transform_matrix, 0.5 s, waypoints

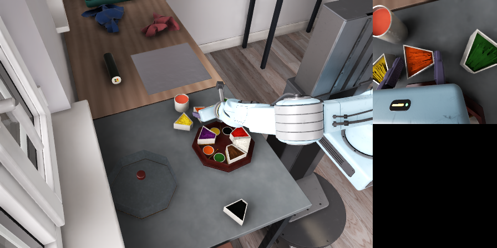R -308 -398 34, -77 -4 -63, -6 100 0, 67. Base. Camera 384 -785 865, -60 24 -76, 37 93 1
matrix: -0.633 -0.057 -0.772 -0.308 -0.038 0.998 -0.043 -0.398 0.773 0.002 -0.635 0.034; gripper: 0.067
base: 0.000 0.000 0.000

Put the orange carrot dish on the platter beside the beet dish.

matrix: -0.634 -0.071 -0.770 -0.308 -0.046 0.997 -0.054 -0.401 0.772 0.001 -0.636 0.032; gripper: 0.054
